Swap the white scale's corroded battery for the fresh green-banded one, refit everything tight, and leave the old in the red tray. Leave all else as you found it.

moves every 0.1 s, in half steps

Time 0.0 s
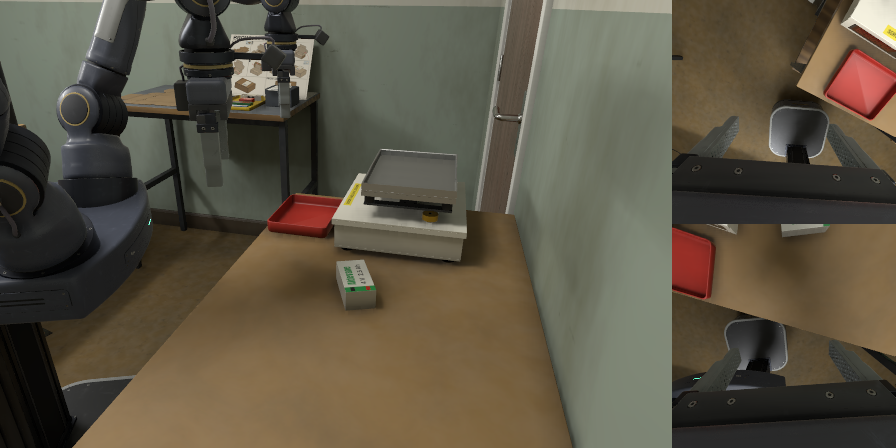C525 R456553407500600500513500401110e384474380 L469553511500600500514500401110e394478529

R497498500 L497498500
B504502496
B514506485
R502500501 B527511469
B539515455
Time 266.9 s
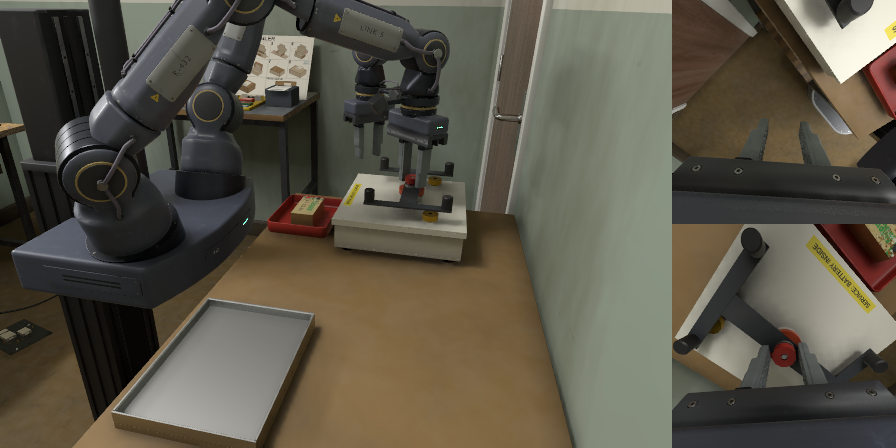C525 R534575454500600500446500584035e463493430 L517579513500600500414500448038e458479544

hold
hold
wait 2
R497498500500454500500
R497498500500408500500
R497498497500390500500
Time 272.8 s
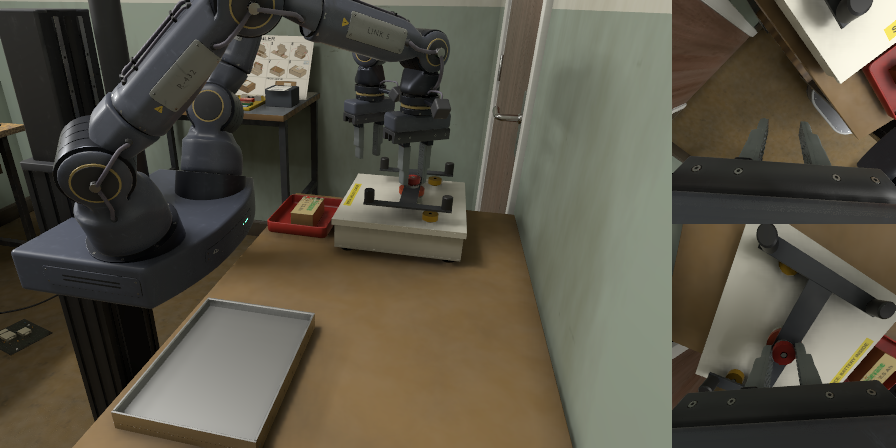C525 R534574455500600500403500477028e466495421 L517579513500600500414500448038e458479544

R495500496500616500500
R495500496500614500500
R494498498500614500500
R496498499500602500500
R497498500500566500500
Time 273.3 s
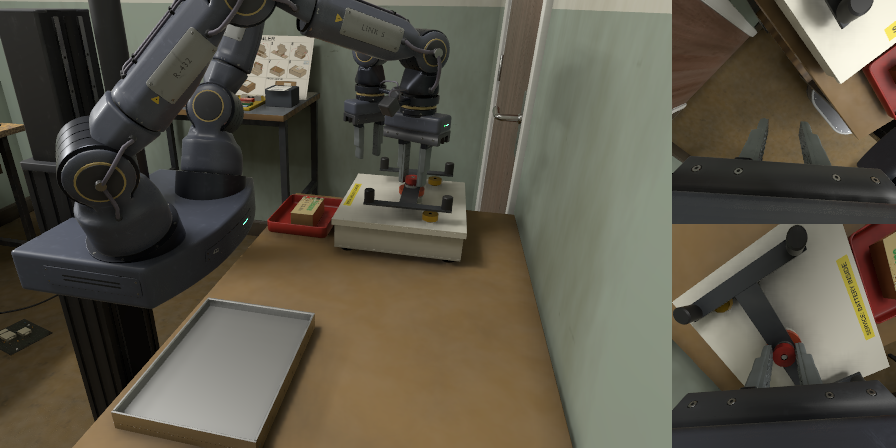C525 R534574454500600500422500562028e463493428 L517579512500600500414500448038e458479544

R497498500500526500500
hold
hold
R498498499501524498500
R498498499501544498500
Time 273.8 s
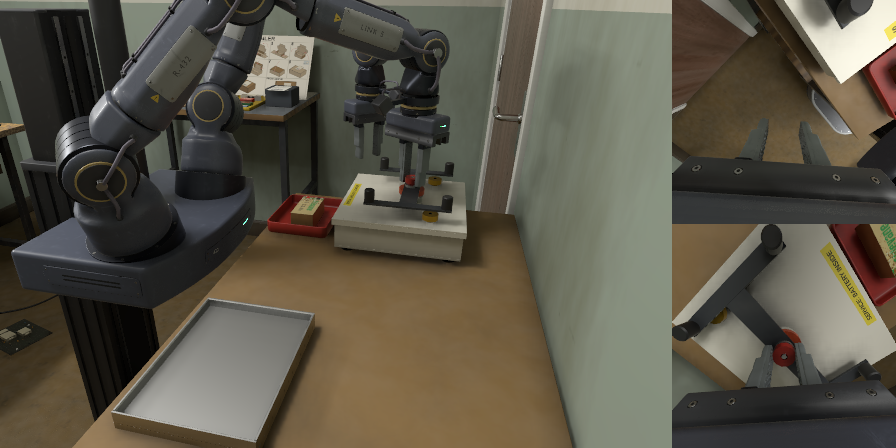C525 R534574454500600500434500575027e463493429 L517579512500600500414500448038e458479544

R498498499500532500500e502502501
R498498499500512500500
hold
hold
R498498499500500500513
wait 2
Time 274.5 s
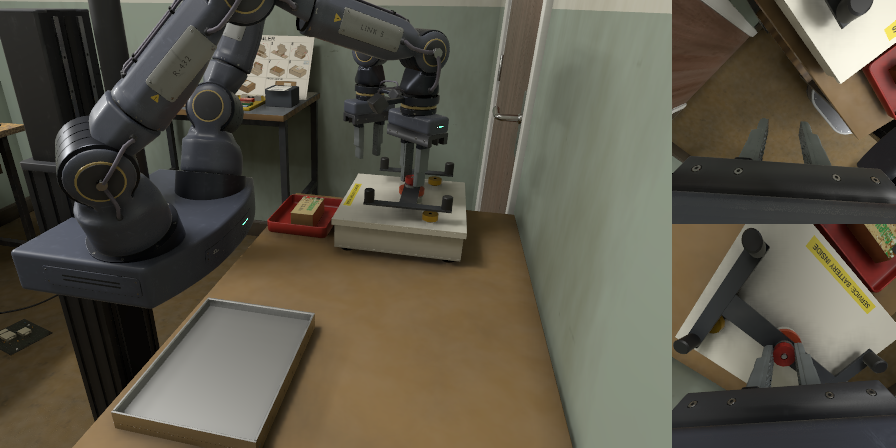C525 R534574454500600500446500584031e463493430 L517579512500600500414500448038e458479544

hold
hold
R496500499
R496492499500498500500
R497478497500494500500
R492458491500486500490
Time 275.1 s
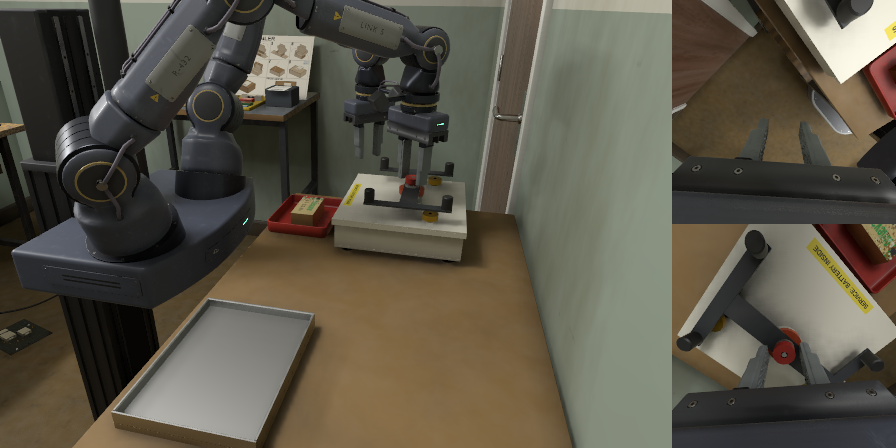C525 R534573454500600500445500583038e462492429 L517579512500600500414500448038e458479544

R485442480500476500500
R473444457500466500500 L495498491500498500490
R456462430500458500500 L491498480500496500500
R443482409500452500500 L483500455500494500500
R436490396502448501500 L473498429501488498500
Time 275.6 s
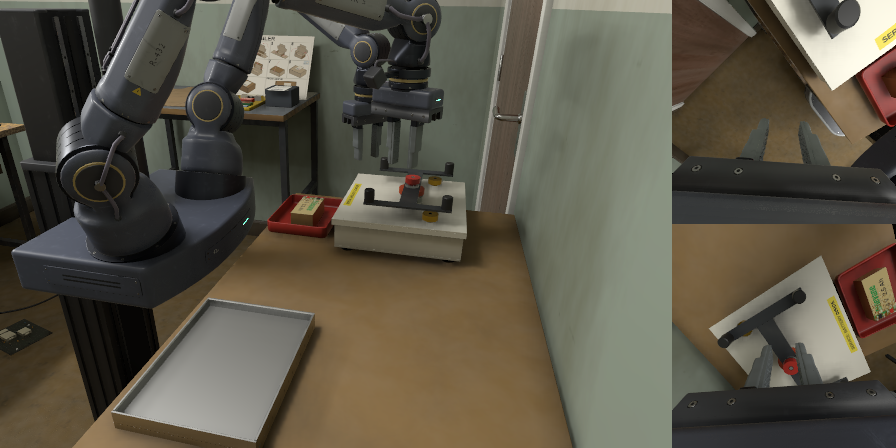C525 R525562440500600500420500560028e452484418 L515579508500600500416500446029e459479543

R435498393502448501500 L465498407501484498500
R433506393500446500500 L459500389500482500500
R434514397500446500500 L457500385499480502500e536506460
R436520396500448500500 L456498384499478502500e536508452
R434522394500448500500 L457498382500478500500
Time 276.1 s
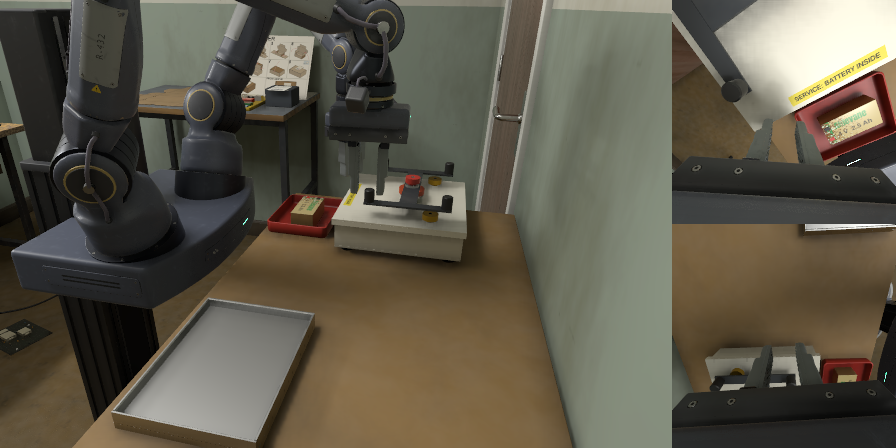C525 R510564414500600501402500519028e435478400 L506579482500600500425500434028e466480533

R434522394499446502500 L455500381500478500500
R433522396499444502500 L455500381500478500500
R436522398500446500500 L457500385498480499500
R434522397498446499500 L457500385498480499500
R434522397498446499500 L456500384499478502500
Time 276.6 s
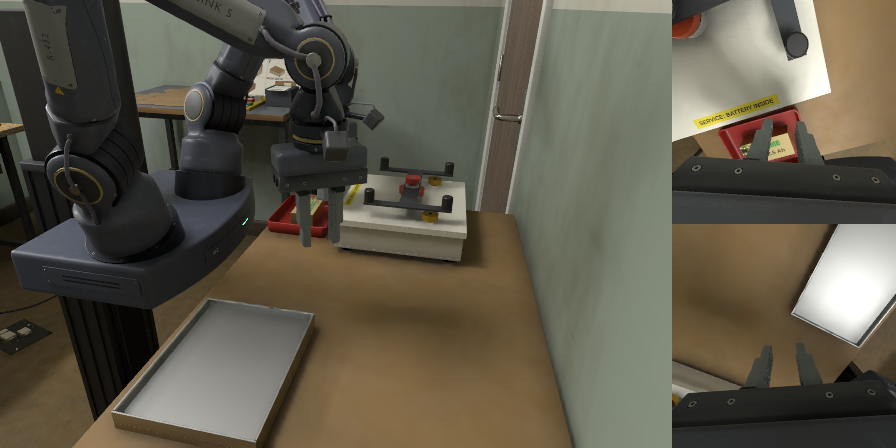C525 R490571383500600500407501464028e420477390 L494579446500600501441501419028e472482511

R436522396499446502500 L456500384499478502500
R436524396499446502500 L457504382498480499500
R436522398500446500500 L457512385498480499500
R434522397500444500500 L457518385497480500500
R434522397497444500500 L459522386497478500500
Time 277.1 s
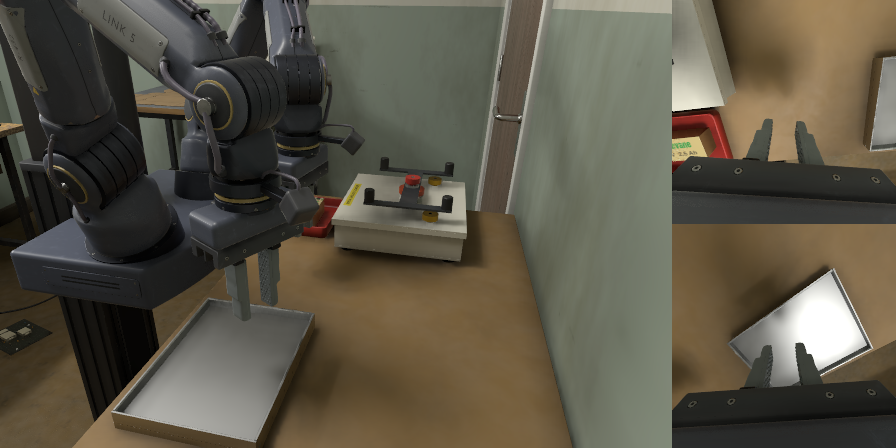C525 R473577354500600501436501423028e414478386 L482582414500600501459500409028e471490484

R436522398497446500500 L459524386498478499500e483556401
R443524412500450500500 L460522395500482500500e480560408
R452530427500456500500 L463520403499482502500
R468532453497468500500 L471516425498486499500
R485532477497480500500 L479510449498492499500
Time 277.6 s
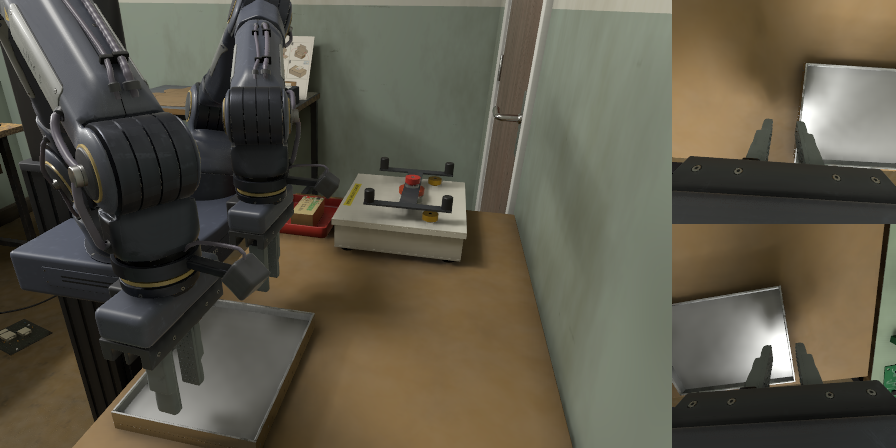C525 R460585332500600500472500404028e416481379 L473588386500600501475501403028e464505460

R495524496500488500500 L489504476497496500500
R499510502500496500500 L496500492
hold
L499498502
hold
hold
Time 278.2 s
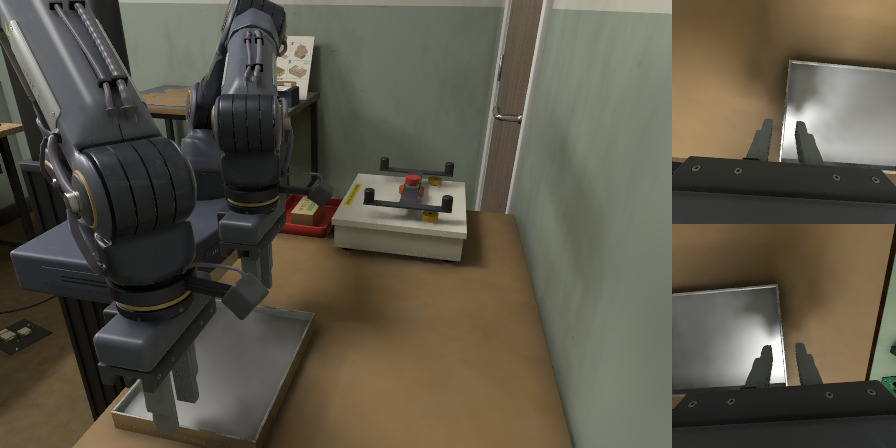C525 R459589331500600500477500403028e417482377 L471589383500600500477500403028e463507457

hold
R501496506 L499498504
hold
hold
hold
R497508503 L499508502
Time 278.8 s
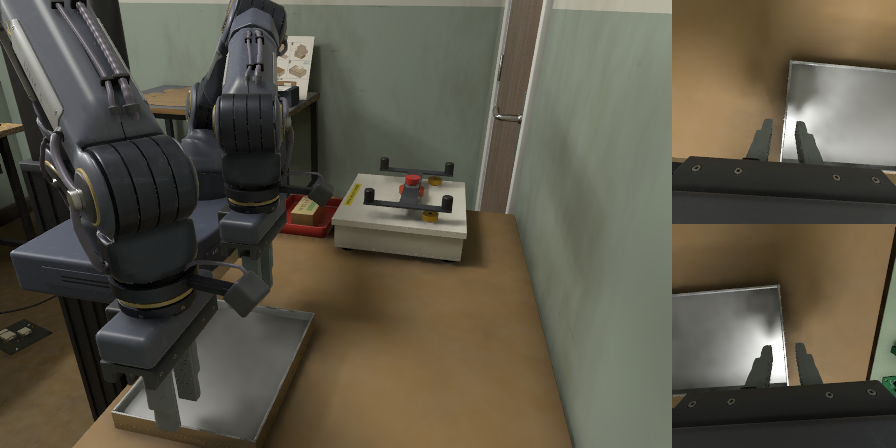C525 R459589331500600500477500403028e417482377 L472589383500600500477500403028e463507458

R497518503 L499518502
R497526503 L497526503
R497528503 L496528502
R497522503 L496522502
R499512502 L499514502
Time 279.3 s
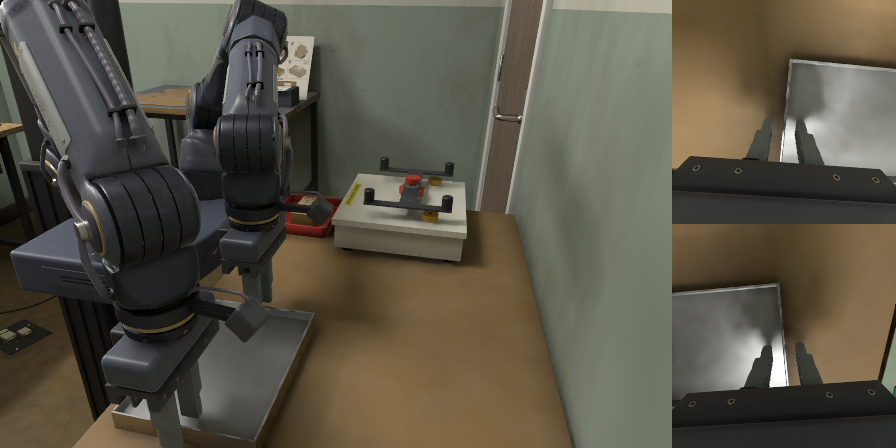C525 R459595331500600500477500403028e420484375 L471595383499600500477500403028e464509456

hold
hold
R497498503500500500472 L499498502500500500472
hold
hold
